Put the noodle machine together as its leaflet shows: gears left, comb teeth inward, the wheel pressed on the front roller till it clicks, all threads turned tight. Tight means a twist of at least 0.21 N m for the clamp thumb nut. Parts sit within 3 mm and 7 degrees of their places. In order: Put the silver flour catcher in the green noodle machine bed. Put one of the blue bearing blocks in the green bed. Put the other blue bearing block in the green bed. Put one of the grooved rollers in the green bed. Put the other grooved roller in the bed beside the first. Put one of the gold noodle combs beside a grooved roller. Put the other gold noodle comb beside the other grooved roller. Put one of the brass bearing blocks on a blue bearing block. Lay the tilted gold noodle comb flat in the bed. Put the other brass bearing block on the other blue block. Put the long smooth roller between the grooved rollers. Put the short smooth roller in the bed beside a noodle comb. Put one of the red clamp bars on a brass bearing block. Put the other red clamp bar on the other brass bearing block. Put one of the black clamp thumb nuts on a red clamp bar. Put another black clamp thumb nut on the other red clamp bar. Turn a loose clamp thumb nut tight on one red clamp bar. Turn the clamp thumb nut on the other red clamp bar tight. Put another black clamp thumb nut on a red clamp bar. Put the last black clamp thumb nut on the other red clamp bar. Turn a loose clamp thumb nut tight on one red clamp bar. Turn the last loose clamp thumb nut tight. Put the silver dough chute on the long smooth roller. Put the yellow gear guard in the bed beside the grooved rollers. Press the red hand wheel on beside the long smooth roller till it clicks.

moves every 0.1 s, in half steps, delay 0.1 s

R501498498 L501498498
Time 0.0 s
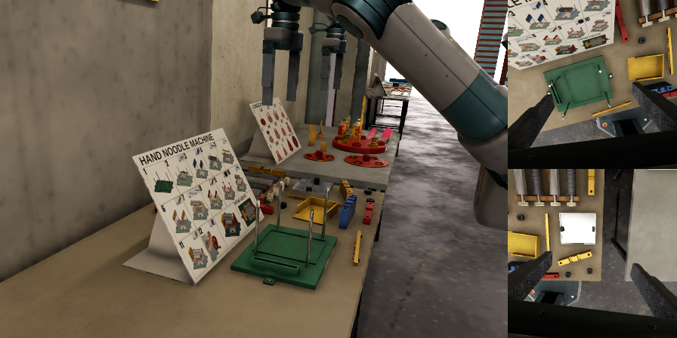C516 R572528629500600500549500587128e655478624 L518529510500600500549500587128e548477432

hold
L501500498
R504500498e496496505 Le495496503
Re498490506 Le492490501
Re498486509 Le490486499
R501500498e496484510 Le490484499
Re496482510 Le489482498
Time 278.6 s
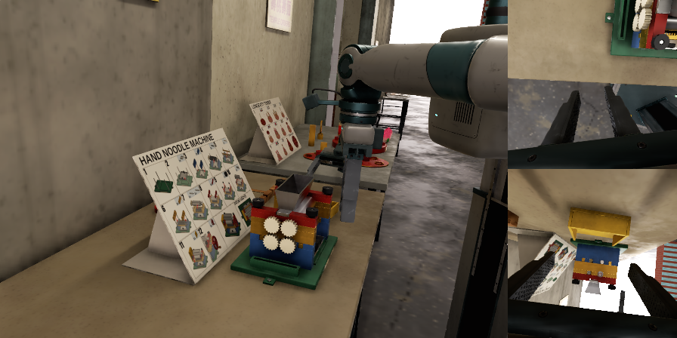C516 R562600567454538420587500450120e615508669 L546571427500600500518500598040e590502355

hold
hold
hold
hold
R500500497
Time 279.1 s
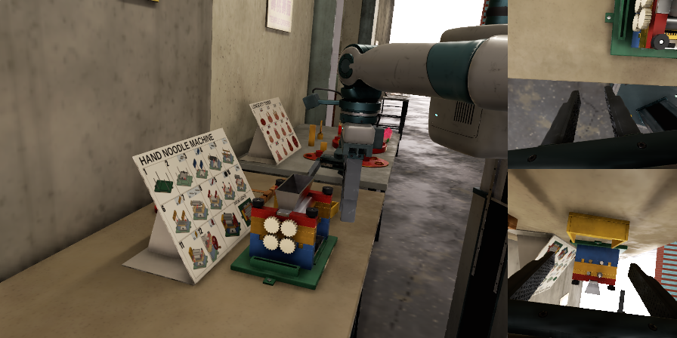C516 R563601567454537419587500451120e613509669 L546571427500600500518500598040e590502355

R500500494
hold
hold
hold
R503528497
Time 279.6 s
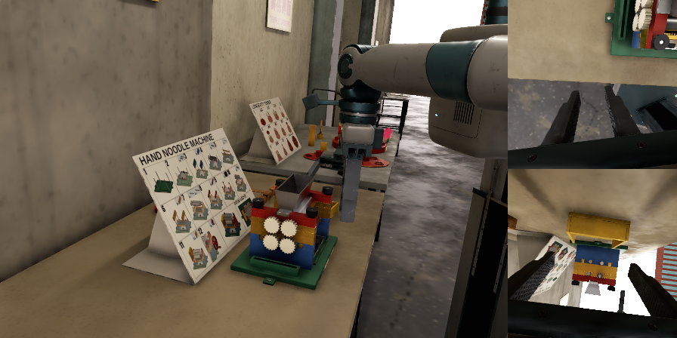C516 R562602566454537419587500451120e612509669 L546571427500600500518500598040e590502355

R504560495502500501500e443540483
R503584497e432558478
R503586497e446566477
R504564498
hold
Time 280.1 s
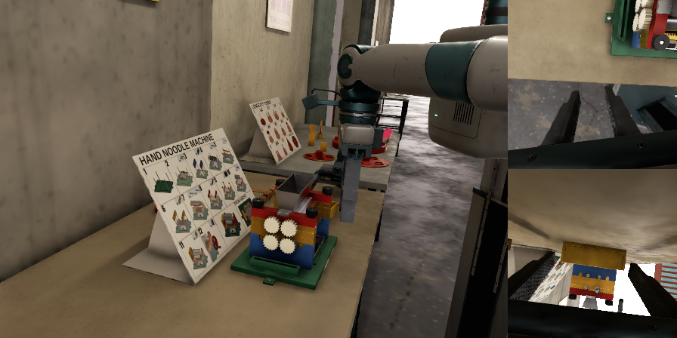C516 R562615566454537419587500451120e602517666 L546571427500600500518500598040e590502355

hold
hold
hold
R501498498501502498460
R501498498500502500460
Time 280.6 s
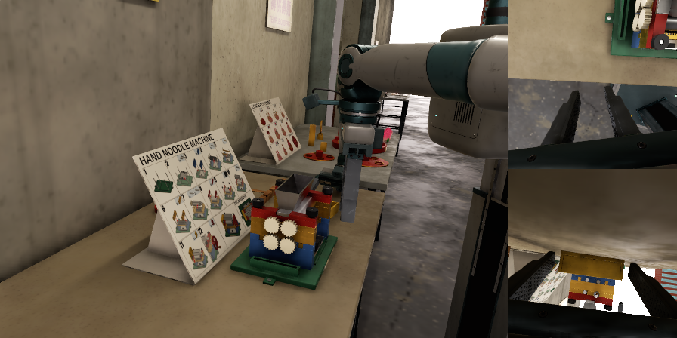C516 R563617566454537419587501450120e600520665 L546571427500600500518500598040e590502354

R501498498500500500460
R501498498500500500490
R500494500500500500490
R501466498500500500490
R500432500
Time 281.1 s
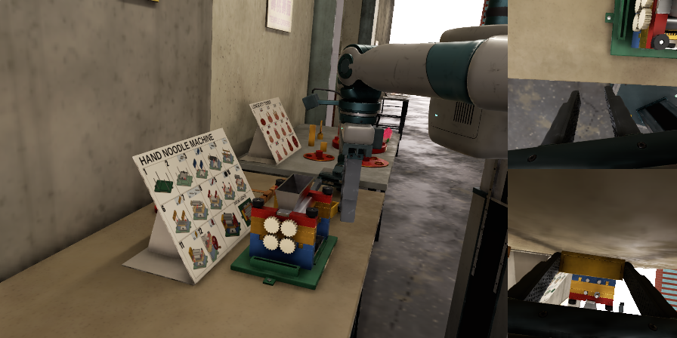C516 R563617566454538420587500450100e600520665 L546571427500600500518500598040e590502354

R497392497
R491366492
R472354481
R452358469
R429374457
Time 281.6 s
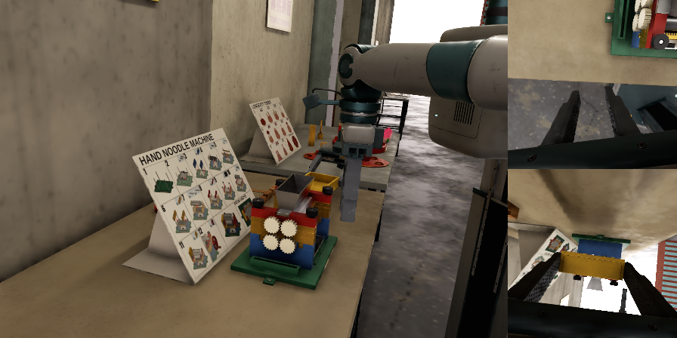C516 R559592564454539420587500450100e615506670 L546571427500600500518500598040e590502355

R414392450
R423422455
R439450463
R455470472
R460478476
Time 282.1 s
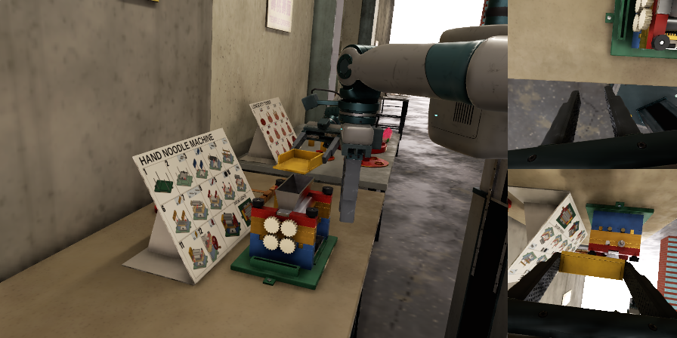C516 R543574555454538420587500450100e616504670 L546571427500600500518500598040e590502355

R461480474
R461480474
R466482476
R473484479500502500500e467508493 Le499504502
R479486482e471510494
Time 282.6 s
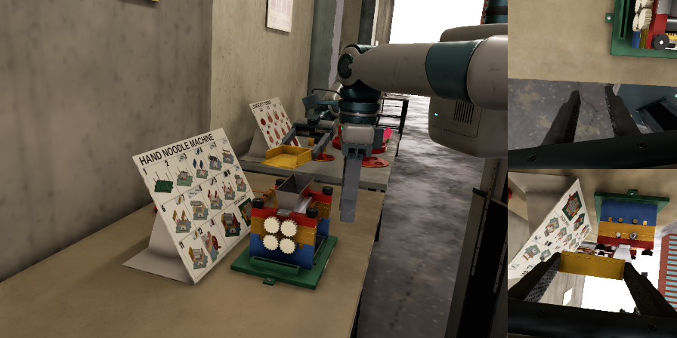C516 R535570550454537419587500451100e608506668 L546571427500600500518500598040e590501355

R480488483500502497500e473512495
R476474479
R474478478498502499500
R476484479498502499500
R479486482
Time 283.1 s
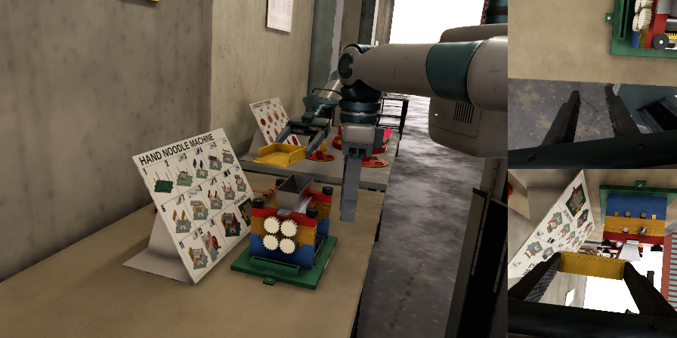C516 R529569547454538420586499450100e602507667 L546571427500600500517500598040e590502354

R477486483
R476484482500502497500e462492489
R455474464498504490500e432484475
R430462440496506483500e392468457
R412452416492512472500e362446434 Le497500500
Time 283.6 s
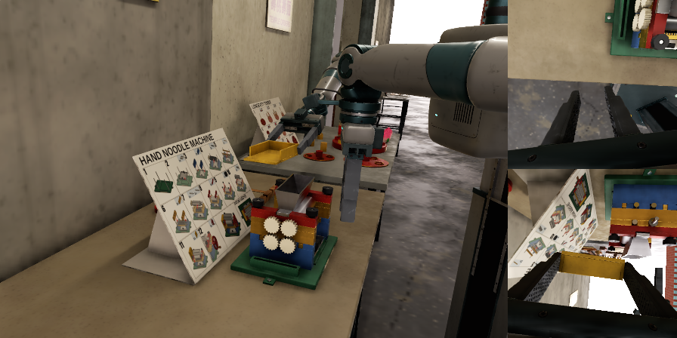C516 R522565541454539420585494448100e593505664 L546571427500600500518500598040e590502354

R406448401490518460500e351426416
R420448394487526444500e355414399
R440448392485534432500e370402390
R465454396484542423500e390406389
R487460405483546422500
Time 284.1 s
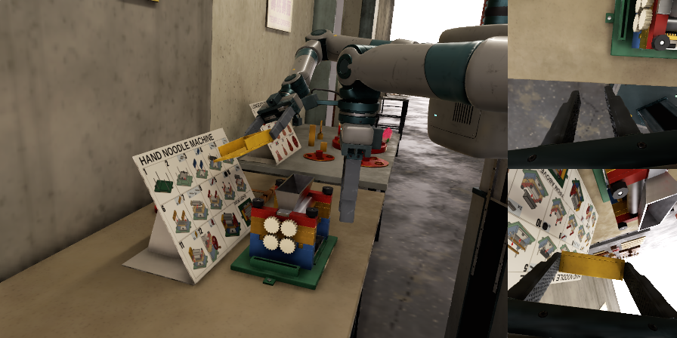C516 R504555520458549424566459437100e563489646 L546571427500600500518500598040e590502354

R505468415483550422500
R517474422483552422500
R523476427484554423500
R526478427487556426500
R526476427488558429500
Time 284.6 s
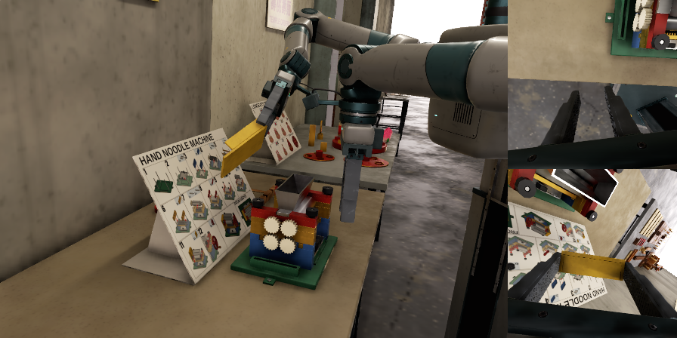C516 R505549502464565433503429430100e547474626 L546571427500600500518500598040e590502354

R526476427489560430500e460456405
R525476429489564433500e465458403
R525476429492566435500e466464402
R525476429494570437500e470470400
R525474429495570438500e474470398
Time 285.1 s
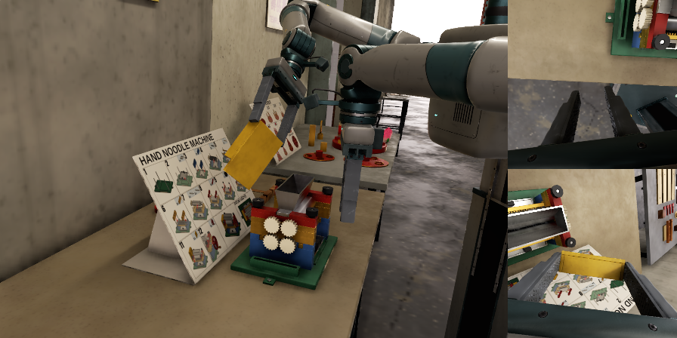C516 R510545485472578444437441450100e539464605 L546571427500600500518500598040e590502354

R525474429496574441500
R526474430499574443500
R526486430500578448500
R526500430502578449500e490480386
R524536436502572454500e488498389
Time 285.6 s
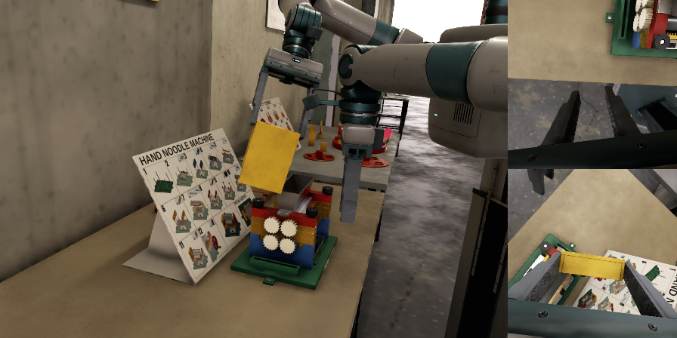C516 R515541470481588457402478498100e534457583 L546571427500600500518500598040e590502354

R520576446503562463500e483522398
R514596465502544476500e479542421
R507592482500528487500e479546448
R504578495500512494500e482544469
R504572501e483546477
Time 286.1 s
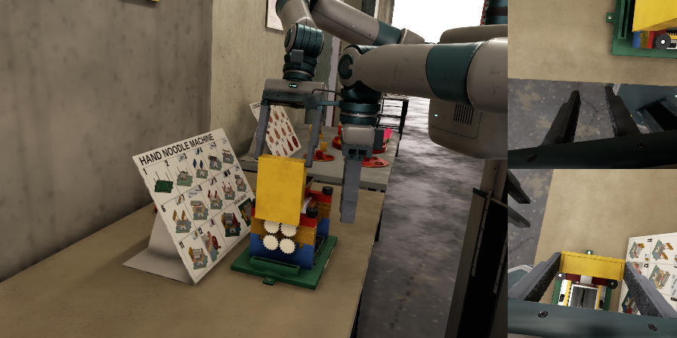C516 R518557460486593465406499535100e531461563 L546571427500600500518500598040e590502354

R506570502e484544481
R504568501e486544483
R502568501e486546483
R500564503500502500500e487544484
R502548504e490536487
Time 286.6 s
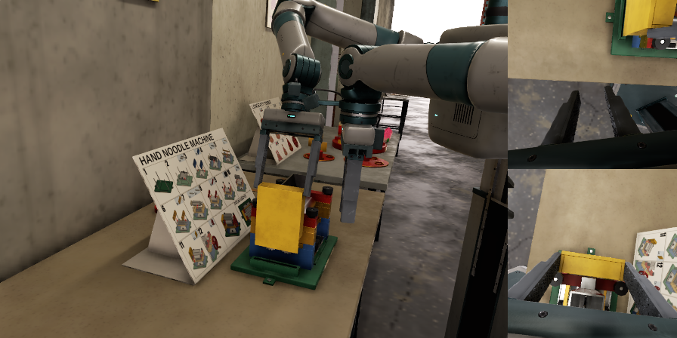C516 R518573459487593465406500535100e528469559 L546571427500600500518500598040e590502354

Re495520493
R503506503
hold
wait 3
R503498505
hold
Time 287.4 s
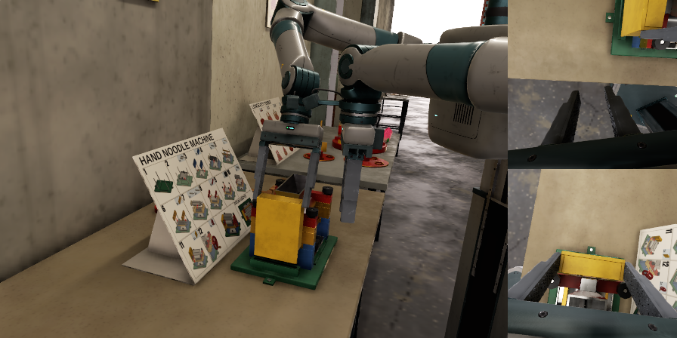C516 R518578460487593465407500536100e527473558 L546571427500600500518500598040e590502354

hold
hold
R502506504
R502516507
R502524507
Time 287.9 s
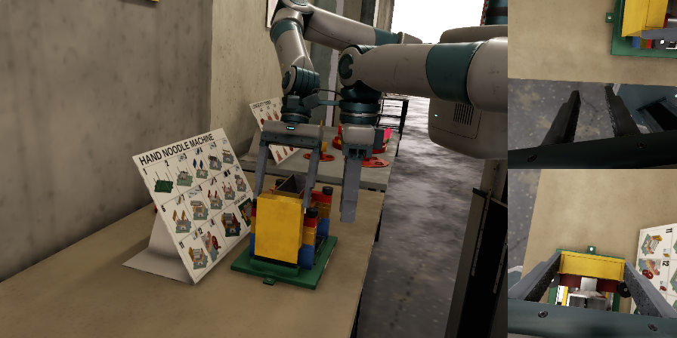C516 R518578460487593465407500536100e527473558 L546571427500600500518500598040e590502354

R503526505
R503526505497500500500
R506524505496500502500
hold
R505504504
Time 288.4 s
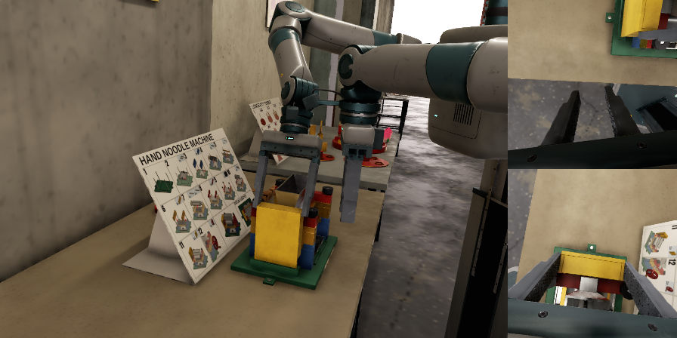C516 R518584461486592464407500536100e526478558 L546571427500600500518500598040e590502354

hold
hold
R502498501500500500514
hold
hold
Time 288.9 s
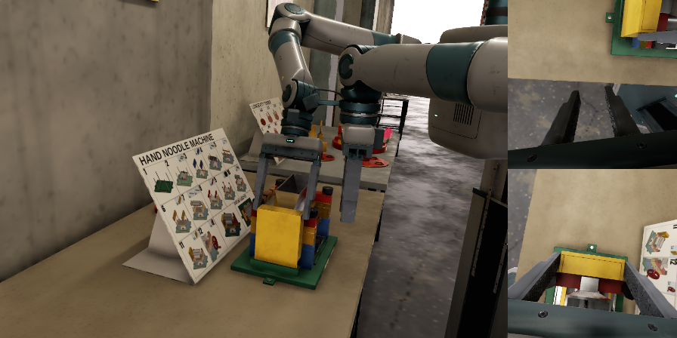C516 R518585461486592464407500536113e526479558 L546571427500600500518500598040e590502354

hold
R503496505
R505476512e505480504
R507452519504500498500e508464512
R508422525522502493500e511456499
R509402526540502484500e515454468
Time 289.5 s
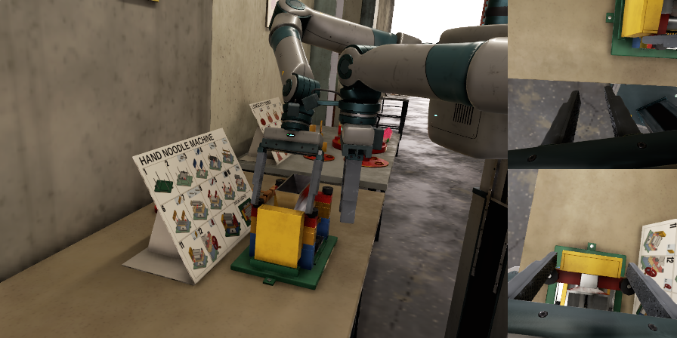C516 R519581463486593465407500537114e526476559 L546571427500600500517500598040e590502354

R510394522552500479500
R514394517554498478500
R514418512543498481500
R511452509
hold
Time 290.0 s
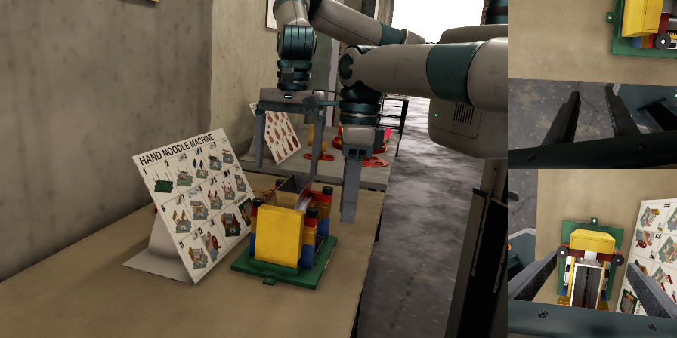C516 R520560466499600498407500537114e530465549 L546571426500600500517500598040e590502354

hold
hold
hold
B501502507
B504507522
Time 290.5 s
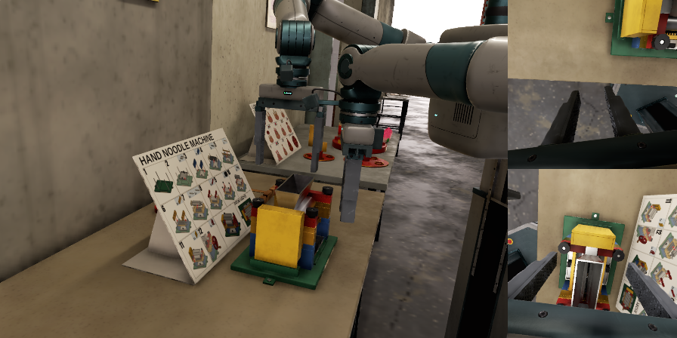C516 R521559467500600500407500537114e531464547 L546571427500600500517500598040e590502355

B508512539
B511516553
B512519560
B511519559
B509516550
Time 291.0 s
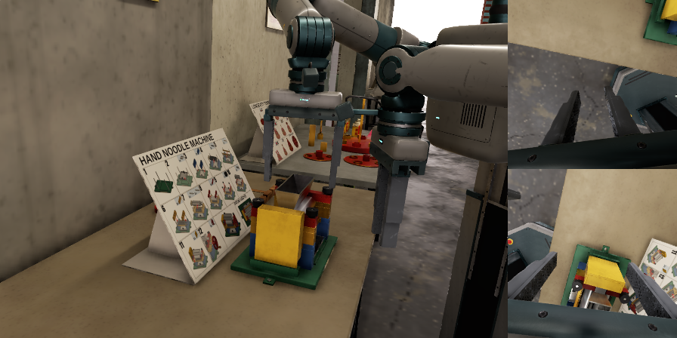C516 R526560435500600500402500520114e523464521 L558571400500600500500500600040e611502339

B506511536
B503505517
hold
hold
hold
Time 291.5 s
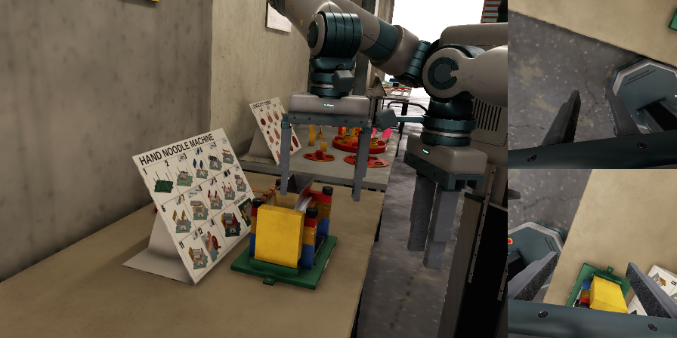C516 R531559421500600500401500512114e520464501 L566571389500600500492500600040e627502330

hold
hold
hold
hold
hold
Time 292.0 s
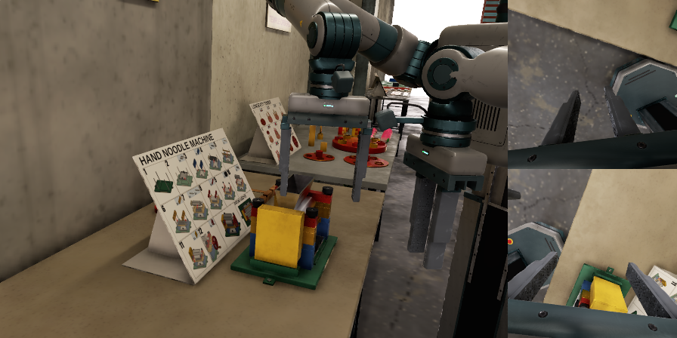C516 R531559420500600500401500512114e521464501 L566571388500600500492500600040e628502330

hold
hold
hold
R484494528500512500508
R462490560500524500500
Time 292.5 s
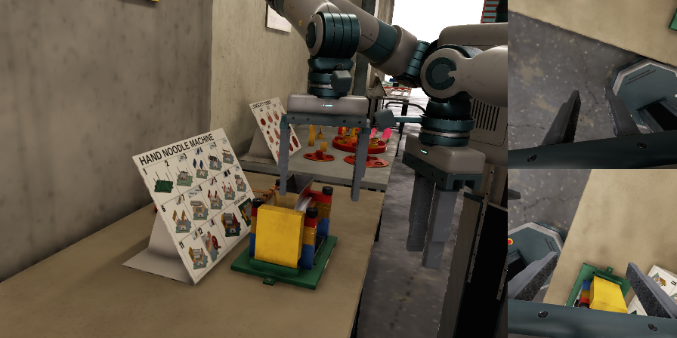C516 R531559421500600500401500512114e521464501 L566571388500600500492500600040e627502330

R436484595500538500500e474482591
R422482618500548500500e474478610
R415480630500554500500e478478621
R413482631500554500500e481484623
R413480631500554500500e488488621
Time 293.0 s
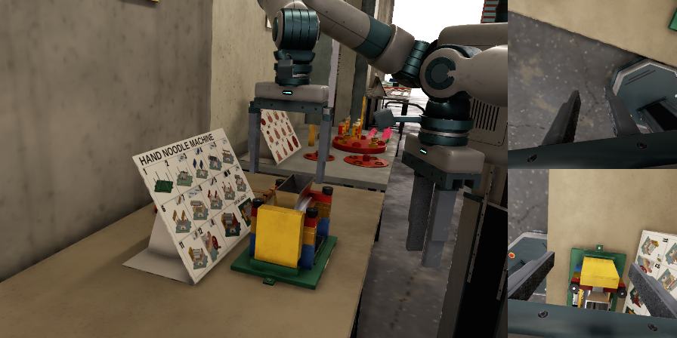C516 R516556442500600499409500542122e516460520 L566571389500600500492500600040e627502330

R413482631501554498500e493492618
R412480633503556500500
R412480633503556500500
R412480633502556501500
R412482633500554500500e502524610
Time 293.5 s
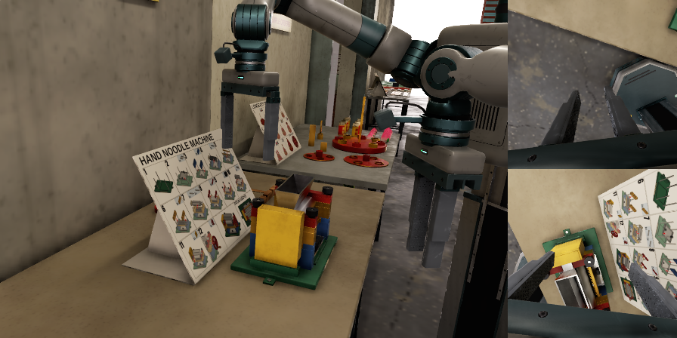C516 R497552471500600500435500576122e515458547 L566571388500600500492500600040e628502330

R412480633502554501500e506528603
R412480633502554501500e510526593
R412480630502554501500e509536587
R412480630502556501500
R413482631502556501500
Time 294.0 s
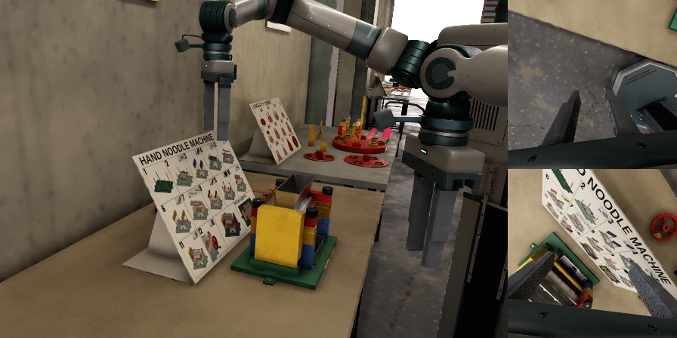C516 R477548499500600500471501596122e517463571 L566571389500600500492500600040e628502330

R413482631502556501500
R413482631502554501500e508530546
R412482630502554501500e504536538
R412490630502558501500e502530525
R414504627502562501500e497528513
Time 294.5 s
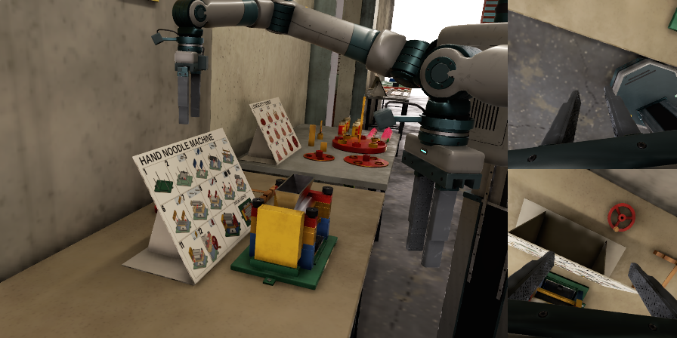C516 R457545528500600500513500599122e520470585 L566571389500600500492500600040e628502330

R422536618502568501500e490532502
R435572600502572501500e485542495
R453612570502572501500e481566494
R473636540502568501500e478582495
R488652516502562501500e481584491
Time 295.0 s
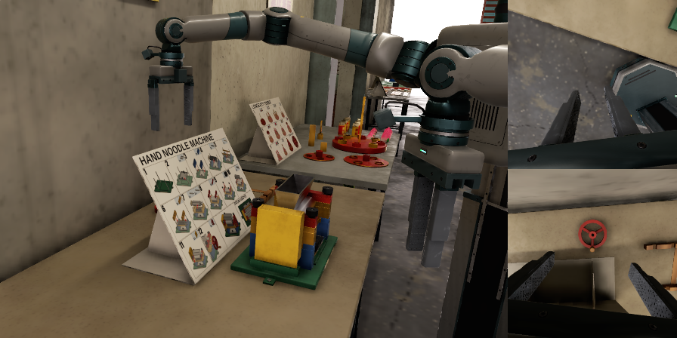C516 R442558550501600500561500580122e518478588 L566571389500600500492500600040e627502330

R499656504502558501500e482574484
R501658498500556503500
R503652497500554503500
R504636498500546503500
R504610498500538503500
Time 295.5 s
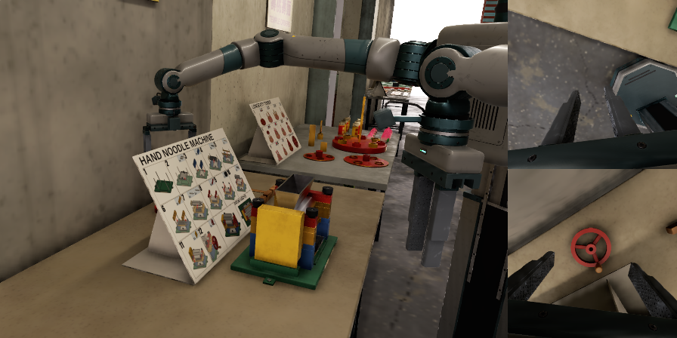C516 R441592551501600500589499546122e515495585 L566571389500600500492500600040e627502330

R503566500
R503528500499510502500
R503504500
hold
hold
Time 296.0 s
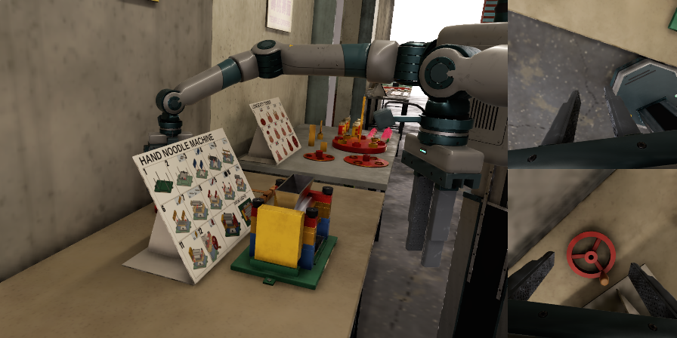C516 R441604551500600500594500534122e513503583 L566571389500600500492500600040e627502330

hold
hold
R503496497
hold
hold
R504498498
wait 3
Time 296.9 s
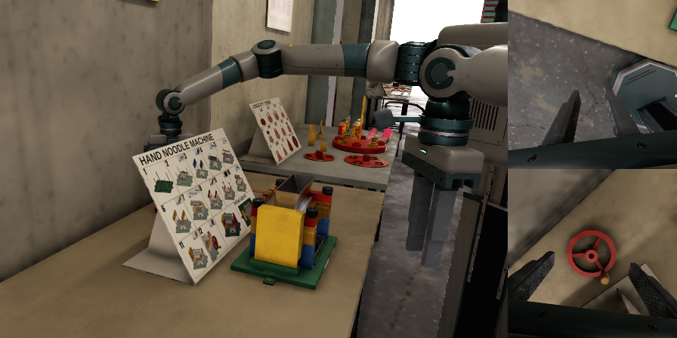C516 R441604551500600500594500534122e513503583 L566571389500600500492500600040e627502330

R503518500500498500500e492512482
R501540498500494500500e489522472
R500558497502492501500e488538468
R501562498502492501500e491542471
R501560498
R503552500
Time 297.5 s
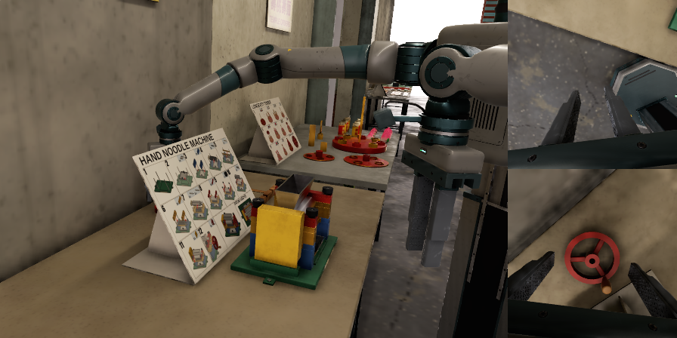C516 R441613550500600500593500538122e512507580 L566571389500600500492500600040e627502330

R503534500
hold
hold
hold
R503496500500500500460
R503496500500500500460
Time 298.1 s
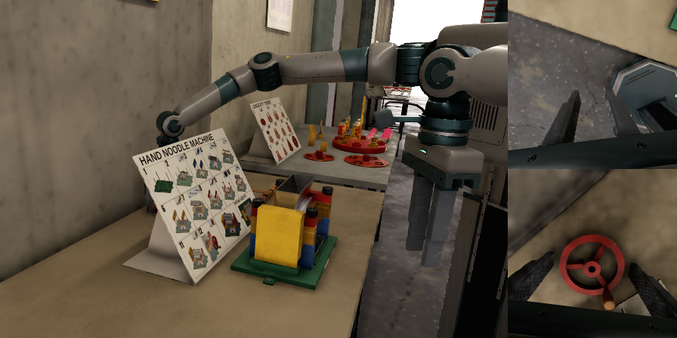C516 R441620550500600500592500538122e512512578 L566571389500600500492500600040e627502330

R503496500500500500460
R503498500500500500460
R503494500500500500490
R503472500500500500490
R503444500500500500490
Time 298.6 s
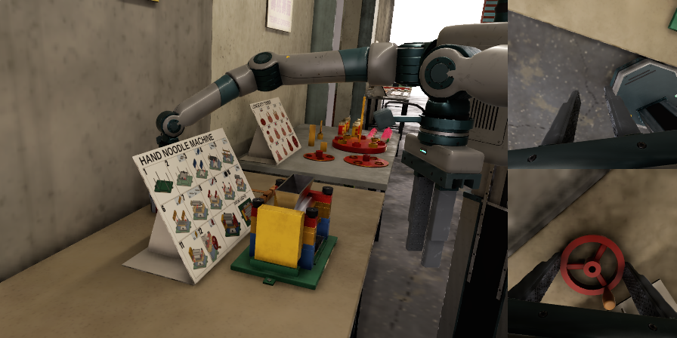C516 R441620550500600500592500538098e512512578 L566571389500600500492500600040e628502330

R503408500
R503384500e503434521
R503368500e506428518
R503368500e508430515
R503384500
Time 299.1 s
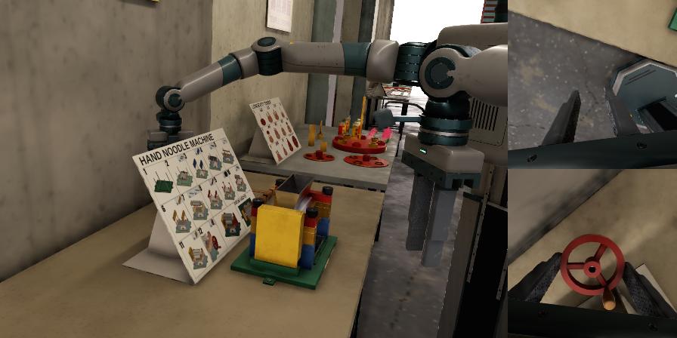C516 R441599550499600500592500538098e513501583 L566571389500600500492500600040e628502330

R503408500
R503444500
hold
hold
hold
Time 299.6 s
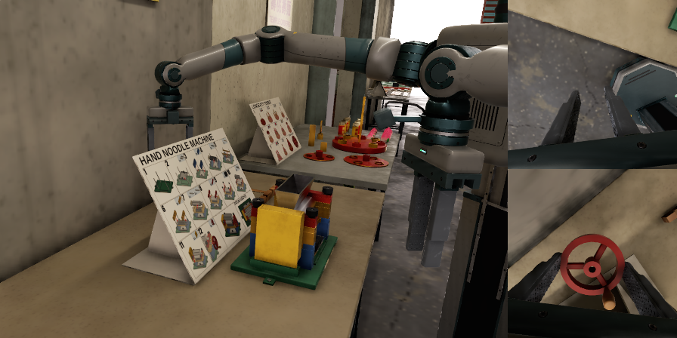C516 R441584550500600500592500538098e515492586 L566571389500600500492500600040e627502330

B499500500
B491498500
B477494500
R507494504499500502500 B462491499
R512490508 B453489499
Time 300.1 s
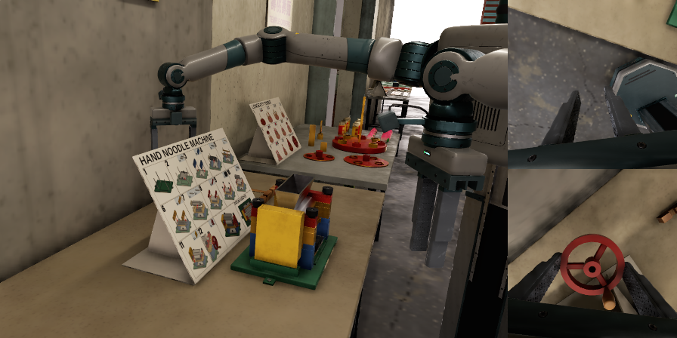C516 R445585553501600501592499538098e519492589 L570572392501600501492500600040e631502332

B450488499
B455489499
B467492499
B484496500
hold
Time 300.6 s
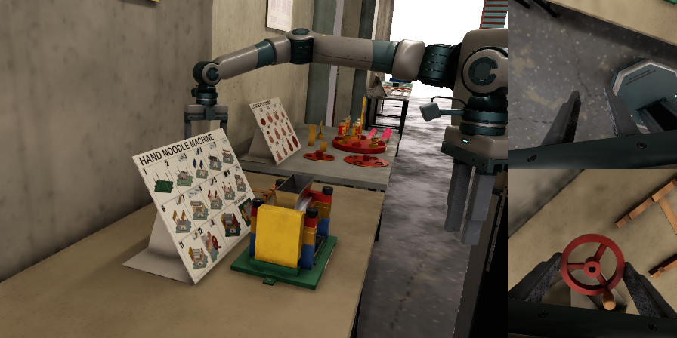C516 R466584569499600499592501538098e538492604 L590570407500600500492500600040e649502347

hold
hold
hold
hold
hold
